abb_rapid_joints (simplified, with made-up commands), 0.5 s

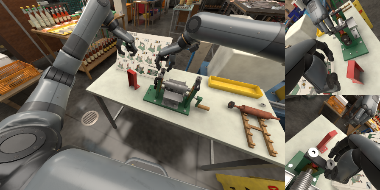R joints 98 53 -79 94 121 -56 -24, 580 16 1009, 0 0 -100, 16 99 0, 31, tips 17 23 123, 26 70 125, 6 71 125, -13 41 67. L joints 60 52 -18 83 98 -102 -43, 610 229 1038, -1 0 -100, -12 99 0, 17, tips 17 -23 108, 26 -70 109, 6 -44 75, -13 -40 67. Torso joints 560. Base. Head 14 50. Camera 125 19 1311, 62 16 -77, 25 -97 0
T_ROB_R: MoveAbsJ [98.4,53.4,-79.3,94.3,121.0,-55.7,-24.3], v10, fine, tool0;
T_ROB_R: g_MoveTo 30.5;
T_ROB_R: Set_thumb [16.7,23.4,123.4];
T_ROB_R: Set_index [25.6,70.2,124.7];
T_ROB_R: Set_middle [5.6,70.7,124.7];
T_ROB_R: Set_ring [-13.1,40.6,66.8];
T_ROB_L: MoveAbsJ [59.5,51.9,-17.7,82.6,98.4,-101.8,-42.8], v10, fine, tool0;
T_ROB_L: g_MoveTo 16.8;
T_ROB_L: Set_thumb [17.3,-23.4,108.0];
T_ROB_L: Set_index [26.0,-69.6,109.0];
T_ROB_L: Set_middle [5.6,-43.9,74.5];
T_ROB_L: Set_ring [-13.1,-40.2,66.6];
Set_torso [560.4];
Set_base [0.0,0.0,0.0];
Set_head [14.3,50.2];

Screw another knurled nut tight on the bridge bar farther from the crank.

T_ROB_R: MoveAbsJ [98.4,53.6,-79.6,94.9,120.6,-55.1,-23.5], v10, fine, tool0;
T_ROB_R: g_MoveTo 16.6;
T_ROB_R: Set_thumb [16.7,32.5,123.4];
T_ROB_R: Set_index [24.6,61.2,124.7];
T_ROB_R: Set_middle [5.6,61.7,124.7];
T_ROB_R: Set_ring [-13.2,40.6,66.9];
T_ROB_L: g_MoveTo 16.5;
T_ROB_L: Set_thumb [17.0,-23.7,108.2];
T_ROB_L: Set_index [26.6,-69.6,109.0];
T_ROB_L: Set_middle [5.6,-43.3,74.4];
T_ROB_L: Set_ring [-13.2,-40.2,66.7];
